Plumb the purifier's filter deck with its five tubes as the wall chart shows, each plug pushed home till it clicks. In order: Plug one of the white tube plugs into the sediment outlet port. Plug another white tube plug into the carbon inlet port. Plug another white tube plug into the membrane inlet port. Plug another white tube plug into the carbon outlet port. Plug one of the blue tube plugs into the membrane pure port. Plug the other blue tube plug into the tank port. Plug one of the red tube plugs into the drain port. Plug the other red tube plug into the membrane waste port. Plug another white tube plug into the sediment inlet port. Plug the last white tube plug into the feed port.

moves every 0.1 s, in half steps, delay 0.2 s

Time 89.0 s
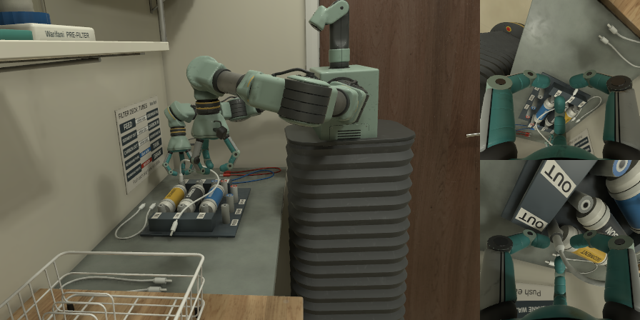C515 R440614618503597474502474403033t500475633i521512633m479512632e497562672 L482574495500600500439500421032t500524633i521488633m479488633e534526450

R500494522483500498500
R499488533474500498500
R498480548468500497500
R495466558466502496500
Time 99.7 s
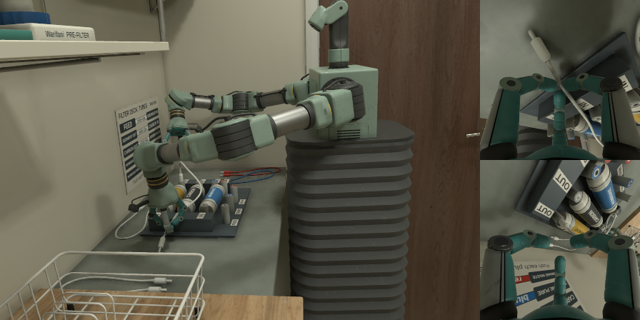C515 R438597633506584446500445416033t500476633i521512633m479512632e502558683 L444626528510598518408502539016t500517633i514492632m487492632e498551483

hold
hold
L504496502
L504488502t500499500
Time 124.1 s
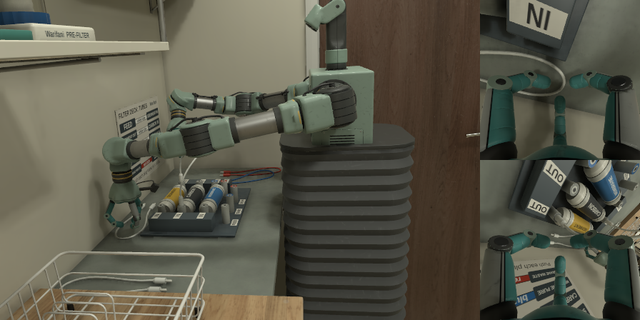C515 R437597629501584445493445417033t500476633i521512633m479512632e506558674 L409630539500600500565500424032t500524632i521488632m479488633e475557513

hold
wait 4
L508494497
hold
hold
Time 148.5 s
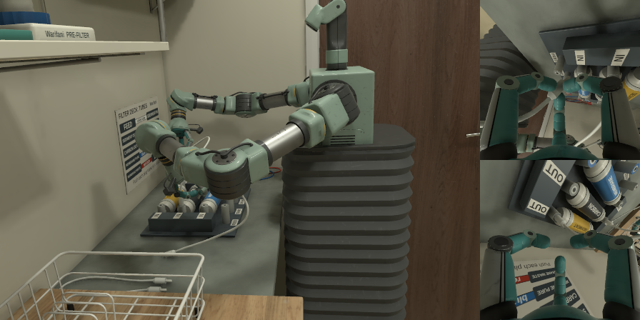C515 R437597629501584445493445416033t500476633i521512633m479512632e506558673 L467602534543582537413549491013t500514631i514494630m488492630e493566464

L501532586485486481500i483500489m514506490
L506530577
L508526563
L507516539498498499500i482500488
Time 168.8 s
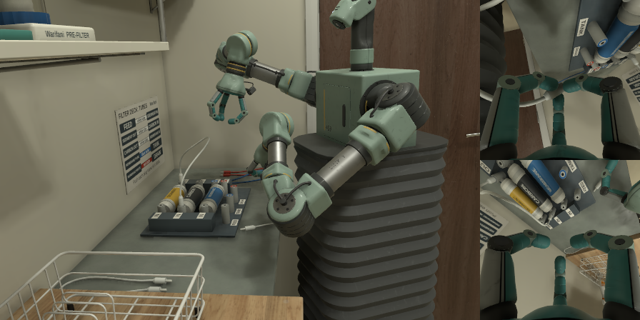C515 R486555562469595491523499403033t500476633i521512633m479512632e493510635 L517599562487577562405508470012t500513630i513496630m488490631e528593468

L484496514515468463500i485498490m511509491e515530523
L480496512515468463500e516528522
L475498510513468462500i485498490m512509491e512520515
L470500507512468463500e509512509
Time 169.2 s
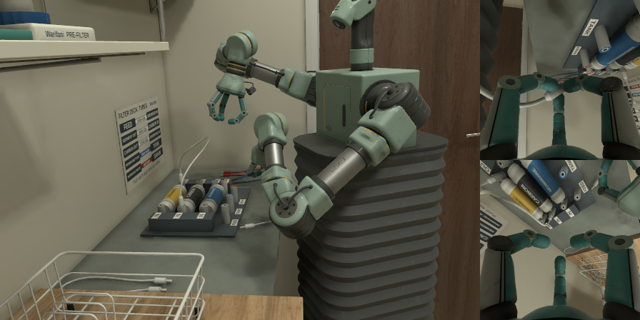C515 R486555562469595491523499403033t500476633i521512633m479512632e493510635 L515599565491575565414527457012t500513630i513496630m487490631e530597471

L463504501511468461500e508510506
L458506499511468461500m512509491
L450506497511468461500
L443508493511468461500
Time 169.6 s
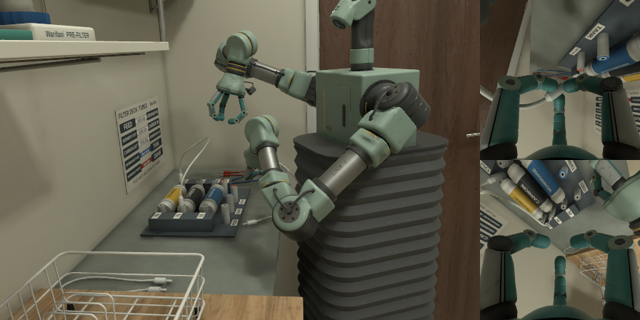C515 R486555562469595491523499403033t500476633i521512633m479512632e493510635 L510599567494572569430546446012t500513630i512495630m487491631e531599473

L434512489509470460500t500496498i485498491
L423516483509470460500m513509490
L412520475509472460500m513509490
L402524468508472462500
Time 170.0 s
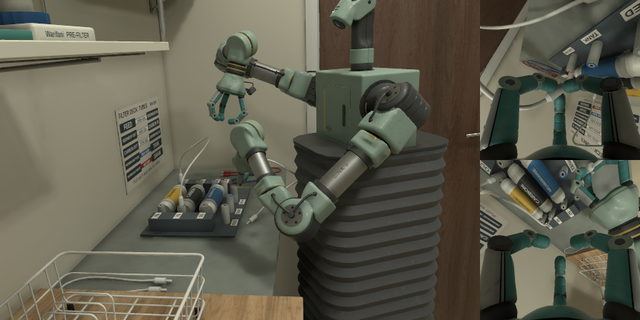C515 R486555562469595491523499403033t500476633i521512633m479512632e493510635 L501601566498569572452562439012t500513630i512494630m486491631e533601476

L396526462508476466500
L393526459505480473500
L398526457505486482500m514507490
L409524458m515506490
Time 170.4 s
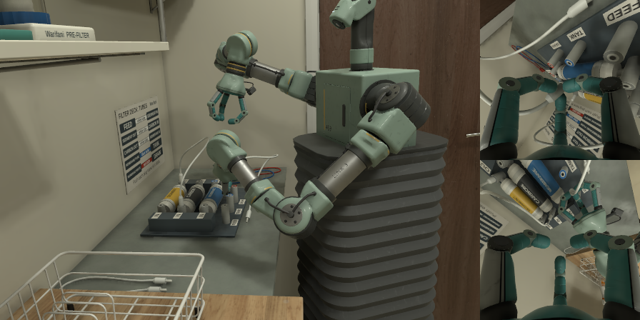C515 R486555562469595491523499403033t500476633i521512633m479512632e493510635 L485605562502566575478574436012t500513630i511493630m485493631e530599478

L424522464
L441516470
L463510481
L481504488
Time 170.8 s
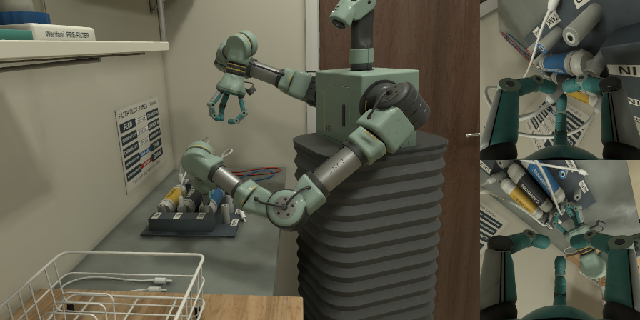C515 R486555562469595491523499403033t500476633i521512633m479512632e493510635 L471609556503565576485576436012t500513630i510491630m484493631e527595478

L494500495499500502500t500497499i488503491m516505489
hold
hold
hold
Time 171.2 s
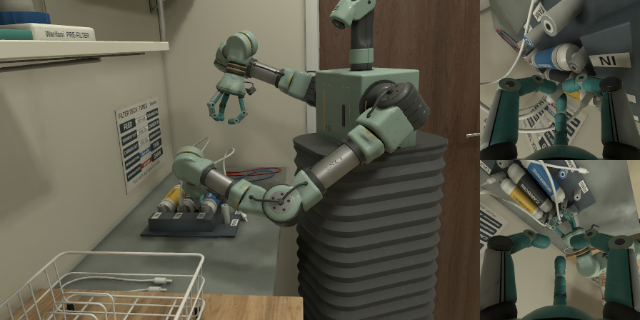C515 R486555562469595491523499403033t500476633i521512633m479512632e493510635 L466611554503565576485576436012t500513630i510492630m485493631e525593478

hold
L505500498500496496500
L510504498503492490500t500498499m517505488
L513510497505490487500
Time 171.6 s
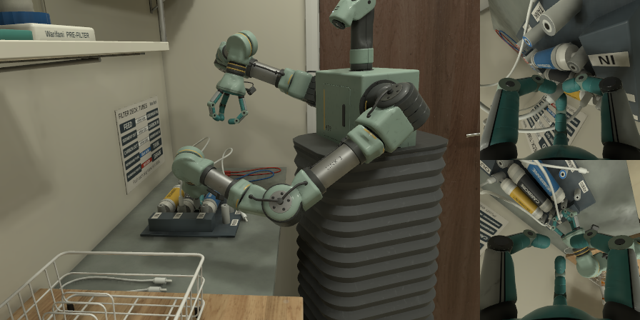C515 R486555562469595491523499403033t500476633i521512633m479512632e493510635 L466611554503565576485575436012t500513630i510492630m485493631e525593478

L513516497505488487500i488504491m517504488
L510518498504492488500e510516512
L505518498
L503512499m517504488
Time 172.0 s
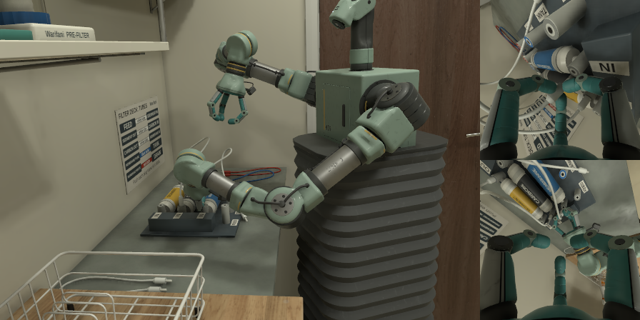C515 R486555562469595491523499403033t500476633i521512633m479512632e493510635 L467612554503564577492577437012t500513630i511492630m485493631e526594478

L503510499
L504508500
L504506497
hold
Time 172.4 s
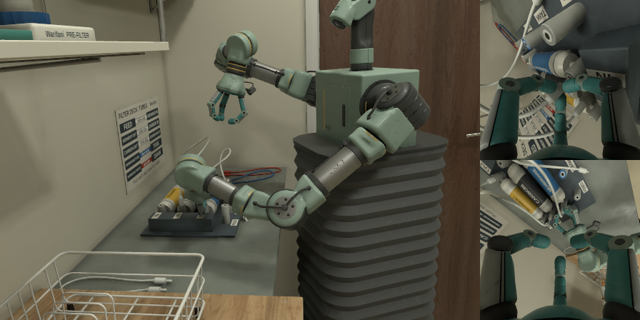C515 R486555562469595491523499403033t500476633i521512633m479512632e493510635 L467615554503563578496578437012t500513630i511492630m485493631e528596480

L504500497
Li488504491m517503489
Lm517504488
Lt500498500
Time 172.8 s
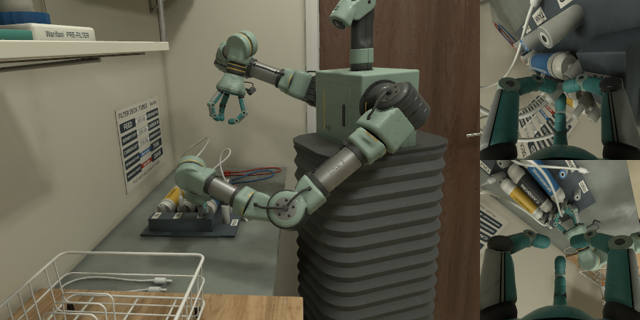C515 R486555562469595491523499403033t500476633i521512633m479512632e493510635 L467616554503563578496578437012t500513630i511492630m485493631e528597480

Lm517504488
hold
L503502499
L503506499
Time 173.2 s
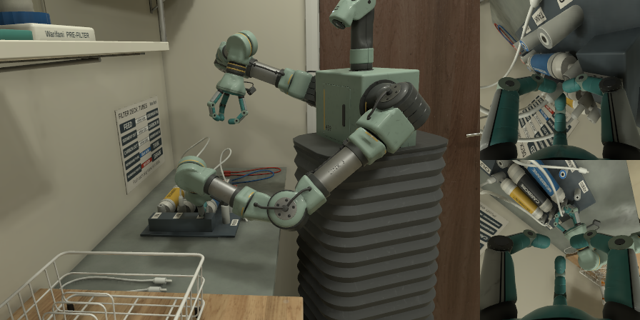C515 R486555562469595491523499403033t500476633i521512633m479512632e493510635 L467616554503563578496578437012t500513630i511492630m486492631e528597480

L503510499m517504488
L503512499t500499500i487504490m517504488
L503508499
L503504499i489504493m513505491
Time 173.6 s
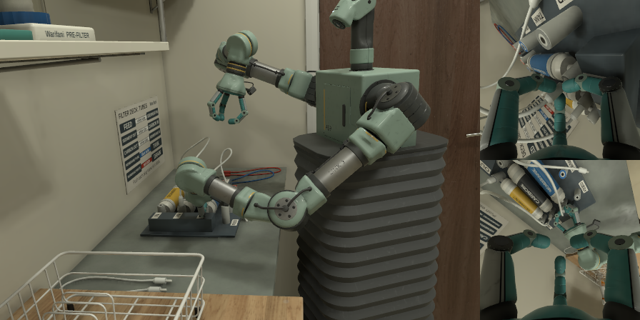C515 R486555562469595491523499403033t500476633i521512633m479512632e493510635 L468617554503563578496578437012t500512630i512492630m486492631e528597480

L503502499i496502498m504502498
Lt500501500i500500501m499500500
Lt500503500i501499500m498500500
L503500499t500504500i502498500m497499500
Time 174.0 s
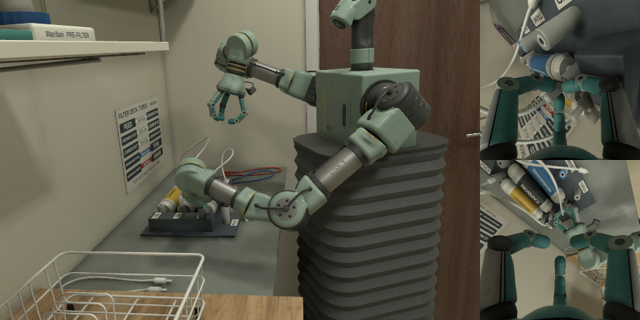C515 R486555562469595491523499403033t500476633i521512633m479512632e493510635 L467617554503563578496578437012t500512630i513492630m487491631e528597480

hold
Lt500503501i502499500
Lt500503501i501500500
L504498497497500501500t500504501
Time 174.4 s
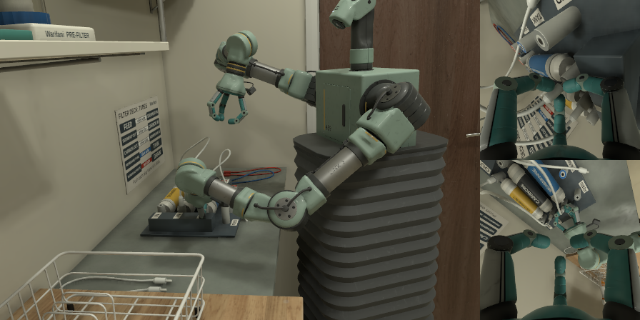C515 R486555562469595491523499403033t500476633i521512633m479512632e493510635 L467617554503563577496578437017t500514629i514491631m484490631e528597480

L503492499488500501500m501501500
L502486501477498502500t500504502
L501480503468498502500
L502474505463500501500t500502501m501500500
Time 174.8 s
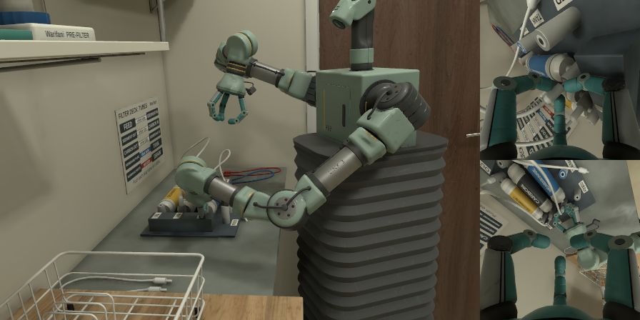C515 R486555562469595491523499403033t500476633i521512633m479512632e493510635 L467617554503567574496574433020t500517630i515490631m484490631e527596480

L502472505459500501500t500501500
L501472503459500501500i501500501m499500501e452424507
L501474503459500501500t500501501m499500501e454422510
L501476503462500501500i502499501m498500501e456418511
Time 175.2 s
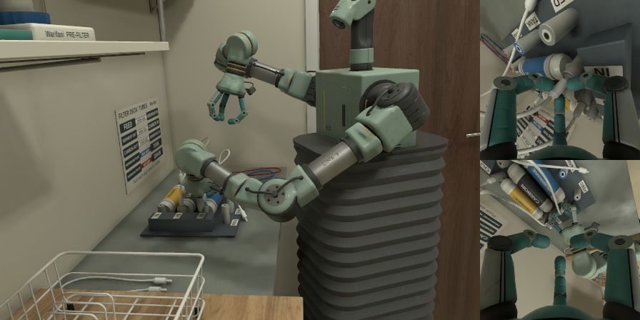C515 R486555562469595491523499403033t500476633i521512633m479512632e493510635 L467614554502579561496561421021t500519631i515491631m484490631e523590480

L502482501472500502500i502499501
L503488499484500501500t500501501
hold
Lt500496501i497502501m503501501
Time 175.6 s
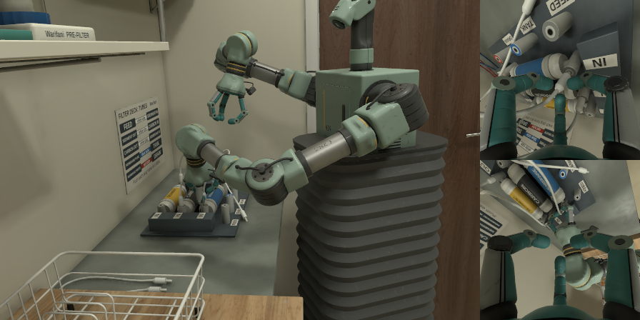C515 R486555562469595491523499403033t500476633i521512633m479512632e493510635 L467612555502589545495545411024t500520632i517490632m483490632e516578481

Lt500495500i491505500m509505500
Lt500495500i496503500m506503500
Lt500496500i495503500m505503500
Lt500496500i497502500m503502500
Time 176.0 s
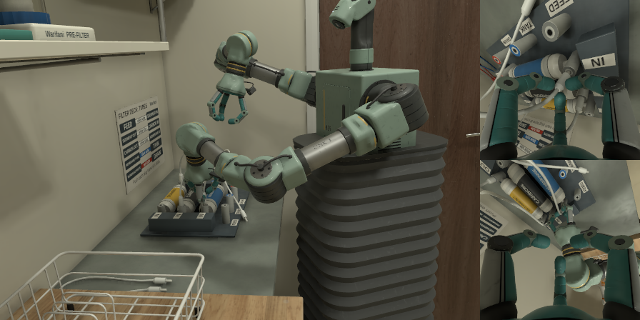C515 R486555562469595491523499403033t500476633i521512633m479512632e493510635 L467612554502590544495544410014t500516633i513492633m487493633e515577482

Lt500496500m502501500
Lt500498498i496503497m504502497
L503498499t500496497i494504495m506504496
Li493504495
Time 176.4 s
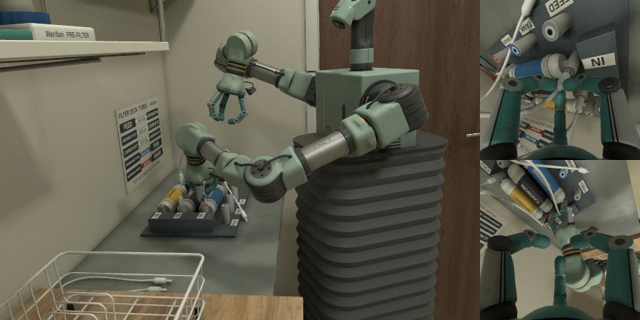C515 R486555562469595491523499403033t500476633i521512633m479512632e493510635 L467611554502590544495544410010t500513633i511493634m489494633e515576482

Lt500495497m507504495
Li492505495m508504495
Lt500494497i491505494
Lt500494496i490506493m509505494
Lt500493496m510506493
Li489506492m511506492
L503500499t500492495i488507491
L503508499m512507491
L503516499t500491494i487508490m513507490
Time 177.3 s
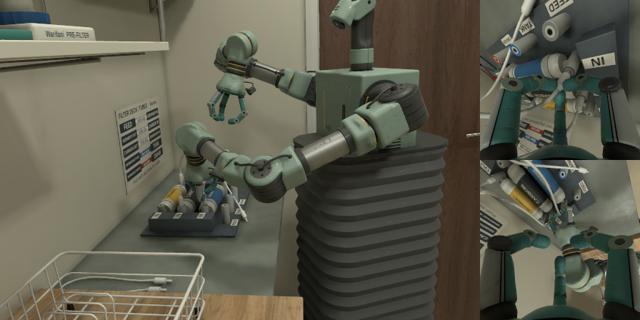C515 R486555562469595491523499403033t500476633i521512633m479512632e493510635 L467611554502590544495544410009t500513633i511494634m490494633e515576482

L503524499
L504528497t500490494i485509489m514508489
L503526499
L503526499i484510487m515510488
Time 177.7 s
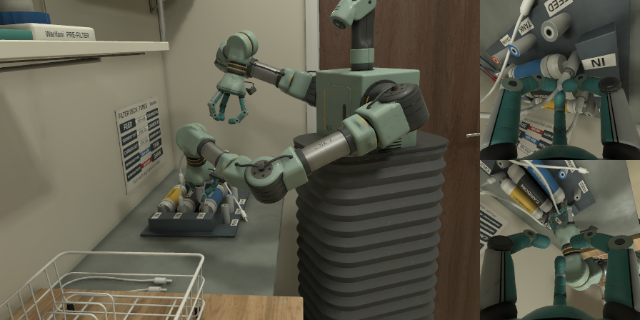C515 R486555562469595491523499403033t500476633i521512633m479512632e493510635 L467613554501590544495544410009t500512631i511493634m490493633e516577482

L503526499t500490494m516510487
L504524500496500498500i483511486
L505524498
hold
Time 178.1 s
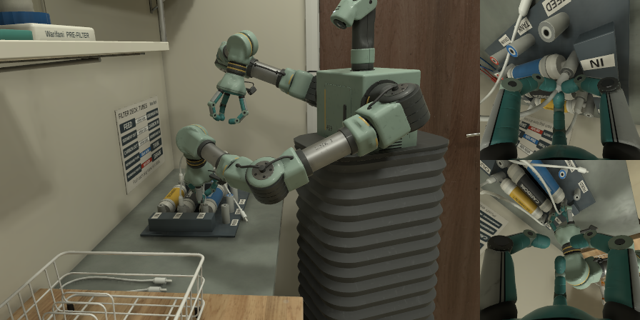C515 R486555562469595491523499403033t500476633i521512633m479512632e493510635 L466613554501590544494544411009t500511630i511492634m489492632e516577482

L505524498
hold
hold
hold
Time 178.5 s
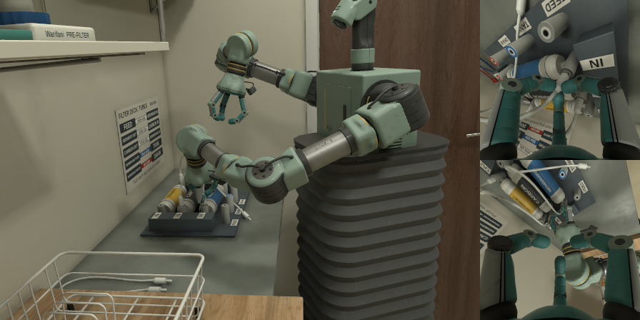C515 R486555562469595491523499403033t500476633i521512633m479512632e493510635 L467613554501590544494544410009t500510630i511492634m489491632e516577482

hold
hold
hold
L505526498
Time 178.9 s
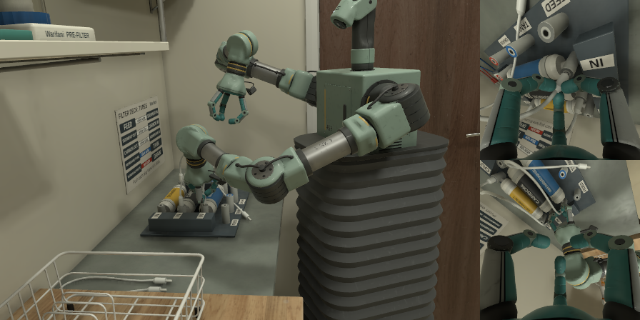C515 R486555562469595491523499403033t500476633i521512633m479512632e493510635 L467613554501590544494544410009t500510630i511491634m489491632e516577482

L505528498
L505530498
L508530497
L509530500
hold
L508530502
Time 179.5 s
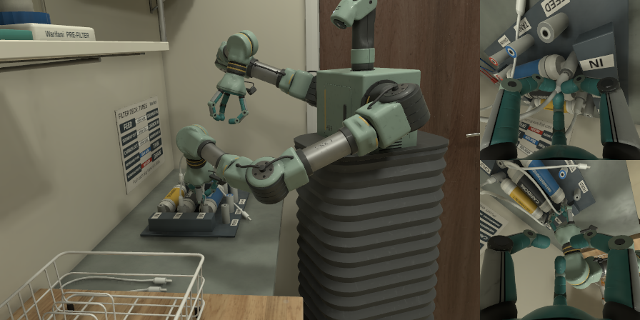C515 R486555562469595491523499403033t500476633i521512633m479512632e493510635 L467613554501590544494544410009t500510630i511491634m489491632e516577482

L505532503
L504532505
L503532504
L502530501
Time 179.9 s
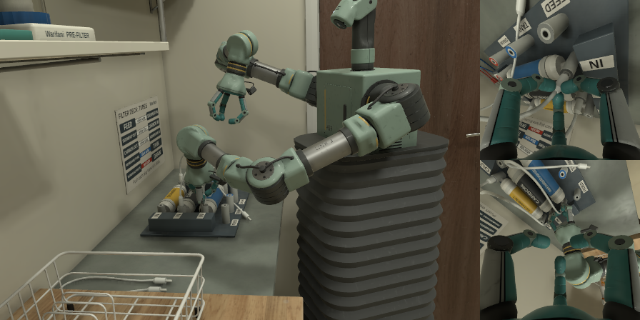C515 R486555562469595491523499403033t500476633i521512633m479512632e493510635 L467613554500590544494544410009t500510629i511491634m489491631e516578482

L503530499
L504532497
hold
L506532496
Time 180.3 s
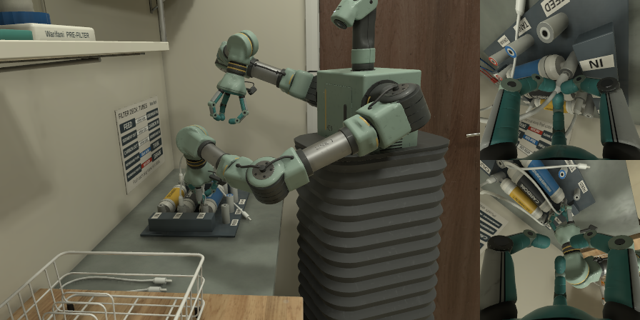C515 R486555562469595491523499403033t500476633i521512633m479512632e493510635 L466613554501590544494544410010t500510629i511491634m489490631e516577482

L507532499
hold
hold
hold
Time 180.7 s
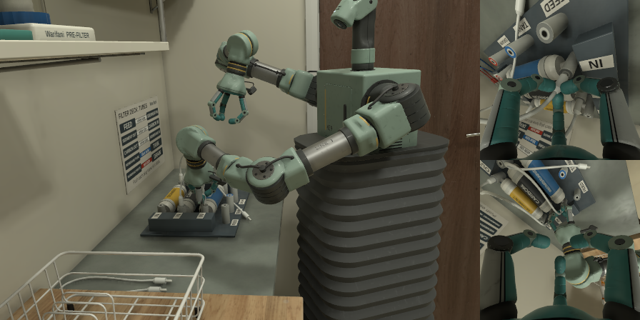C515 R486555562469595491523499403033t500476633i521512633m479512632e493510635 L467614554501590544494544410009t500509628i511490633m489491632e516578482

hold
hold
hold
hold
hold
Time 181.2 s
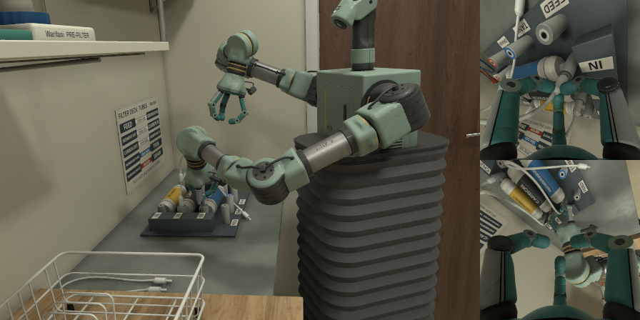C515 R486555562469595491523499403033t500476633i521512633m479512632e493510635 L467614554501590544494544410009t500509628i511490633m489491632e516578482

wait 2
L504526500
L504526497
hold
L505526496
L505526496
L505526496
hold
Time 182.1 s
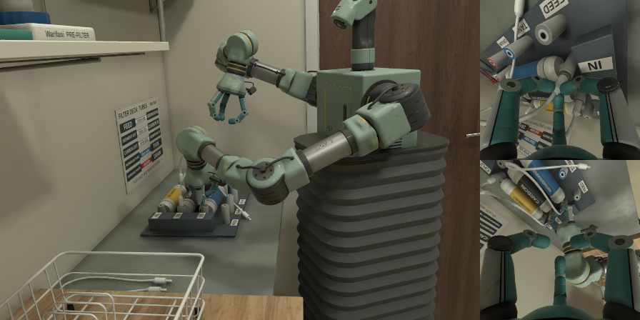C515 R486555562469595491523499403033t500476633i521512633m479512632e493510635 L467614553501590544494544410009t500509628i511490633m489491632e516578481

L505518498
L505522498
hold
hold
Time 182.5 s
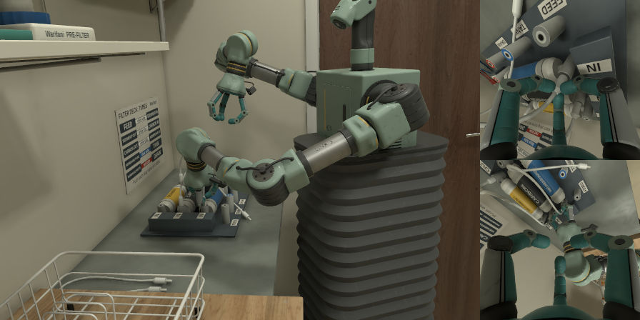C515 R486555562469595491523499403033t500476633i521512633m479512632e493510635 L467615553501590544494544410009t500509628i511490633m489491633e516578481

L504512497t500494498i485512489m515511489
L504502497t500497499i493506496m507505496
L504498497t500501500i499500500m501500500
Lt500502500i501499500m499499500
Lt500503500i503498500m497498500
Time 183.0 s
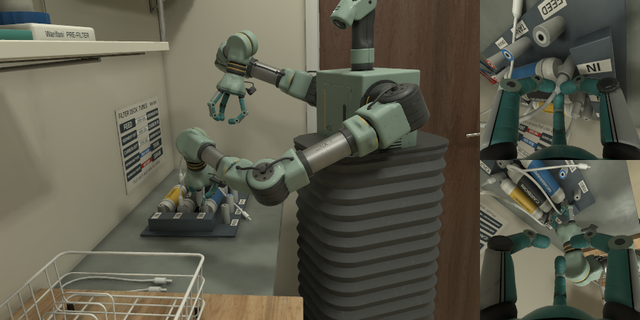C515 R486555562469595491523499403033t500476633i521512633m479512632e493510635 L467615553501590543495543410009t500509629i511490633m489491633e516578481

L504500497t500504500i503498500m496498500
Lt500510502i509496500m491496500
Lt500510503i508498500m492497500
Lt500508503m495499500
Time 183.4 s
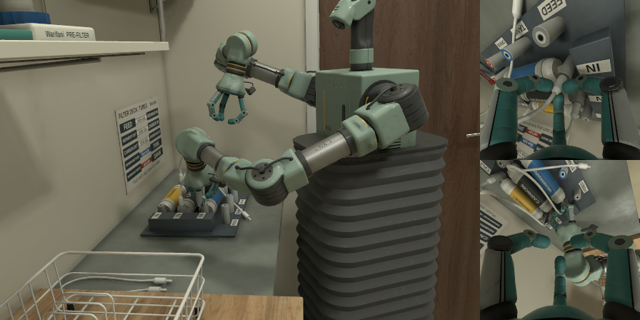C515 R486555562469595491523499403033t500476633i521512633m479512632e493510635 L467615553502590543495543410017t500513629i514488633m486489633e516578481

Lt500505502i502501500m498500500
Li500501499
hold
L502494496
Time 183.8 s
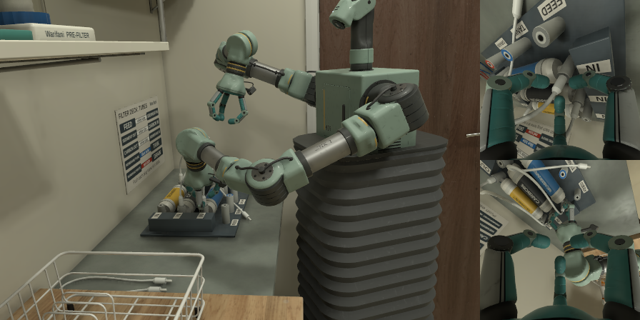C515 R486555562469595491523499403033t500476633i521512633m479512632e493510635 L467615553502590543495543410032t500524632i521487633m479487633e516578481

L504492493
L503486486
L503480477
L502466465
L502452456
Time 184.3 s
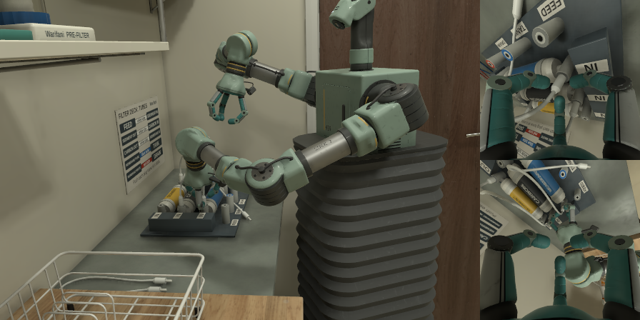C515 R486555562469595491523499403033t500476633i521512633m479512632e493510635 L467615552502590543495543410032t500524633i521487632m479487633e516578480

L500434451
L501422449
L502412456
L502414465
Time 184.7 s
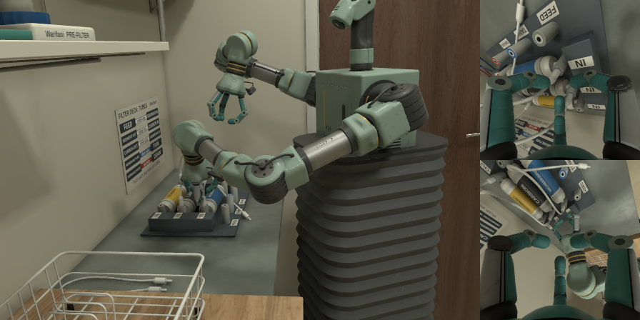C515 R486555562469595491523499403033t500476633i521512633m479512632e493510635 L466607546502590543495543410032t500524633i521487632m479487633e516574475

L502434479
hold
hold
L504492497
